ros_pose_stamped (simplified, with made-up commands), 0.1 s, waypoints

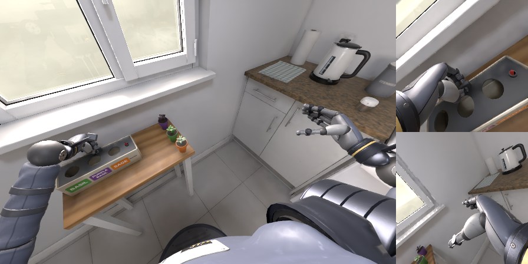R 307 -465 295, 78 56 -26, 61 -76 20, 96, tips 15 -12 123, 21 106 124, 4 106 125, -13 107 122, -28 104 102. L 589 288 101, 16 -7 -99, -97 -19 -14, 7, tips 17 -38 123, 22 -61 124, 4 -59 123, -10 -40 66, -21 -39 60. Base. Camera 124 -27 590, 63 -23 -75, -34 -94 0
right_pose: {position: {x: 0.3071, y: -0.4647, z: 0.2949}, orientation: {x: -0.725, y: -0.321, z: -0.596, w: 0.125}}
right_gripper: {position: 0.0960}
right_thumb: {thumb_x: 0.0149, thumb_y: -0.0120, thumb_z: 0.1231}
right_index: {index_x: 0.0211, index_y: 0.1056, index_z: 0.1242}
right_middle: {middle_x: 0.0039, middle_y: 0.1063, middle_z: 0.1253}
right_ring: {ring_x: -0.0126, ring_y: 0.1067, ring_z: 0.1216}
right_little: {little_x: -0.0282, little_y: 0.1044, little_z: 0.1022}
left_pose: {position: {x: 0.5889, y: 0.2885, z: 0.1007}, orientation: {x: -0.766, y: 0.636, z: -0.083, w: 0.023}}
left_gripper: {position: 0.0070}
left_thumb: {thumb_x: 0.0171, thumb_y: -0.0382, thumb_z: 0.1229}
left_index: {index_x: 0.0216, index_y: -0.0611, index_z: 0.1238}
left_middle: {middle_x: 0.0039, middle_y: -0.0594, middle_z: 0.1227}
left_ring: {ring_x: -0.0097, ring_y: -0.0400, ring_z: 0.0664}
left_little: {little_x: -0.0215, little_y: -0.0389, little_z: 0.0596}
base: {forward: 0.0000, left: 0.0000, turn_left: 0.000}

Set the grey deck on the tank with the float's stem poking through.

right_pose: {position: {x: 0.3071, y: -0.4640, z: 0.2952}, orientation: {x: -0.725, y: -0.321, z: -0.596, w: 0.125}}
left_pose: {position: {x: 0.5890, y: 0.2884, z: 0.1027}, orientation: {x: -0.767, y: 0.636, z: -0.083, w: 0.022}}
left_gripper: {position: 0.0000}
left_thumb: {thumb_x: 0.0171, thumb_y: -0.0399, thumb_z: 0.1219}
left_index: {index_x: 0.0214, index_y: -0.0604, index_z: 0.1233}
left_middle: {middle_x: 0.0040, middle_y: -0.0587, middle_z: 0.1221}
left_ring: {ring_x: -0.0099, ring_y: -0.0394, ring_z: 0.0660}
left_little: {little_x: -0.0215, little_y: -0.0389, little_z: 0.0589}
